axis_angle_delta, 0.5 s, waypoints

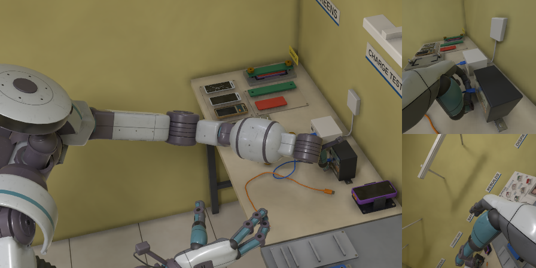R 635 -288 503, 30 95 8, 95 -31 6, 119, tips 21 -14 152, 30 130 154, 6 130 155. L 946 389 29, 41 11 -91, 27 -96 0, 0, tips 24 -45 131, 32 -71 135, 9 -55 79. Base. Camera 668 -1232 1483, -7 78 -63, 100 3 -7

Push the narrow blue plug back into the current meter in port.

right position: 0.1 0.0 0.0
left position: 1.0 0.1 0.0; rotation: 0.03 0.30 -0.95 0.2; thumb: 0.2 -1.4 -0.7; index: -0.1 1.7 -0.9; middle: 0.0 0.0 0.0
base: 0.0 0.0 0.0
